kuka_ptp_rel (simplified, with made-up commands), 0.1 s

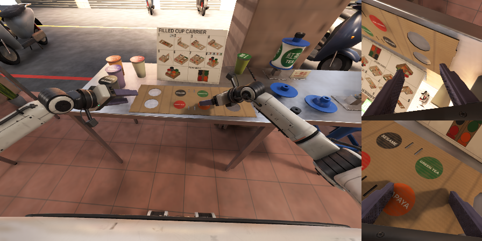R joints 48 34 -48 85 -129 53 4, 669 -148 820, 62 38 -69, 52 -86 0, 108. L joints 32 64 -36 109 65 -38 51, 591 257 895, 73 -43 -53, 2 79 -61, 70. Torso joints 300. Base. Camera 145 3 1264, 64 2 -77, 3 -100 0

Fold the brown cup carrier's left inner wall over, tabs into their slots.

L: PTP_REL {A1 3.94, A2 -2.03, A3 -1.66, A4 -2.83, A5 2.12, A6 -6.57, A7 -3.77}
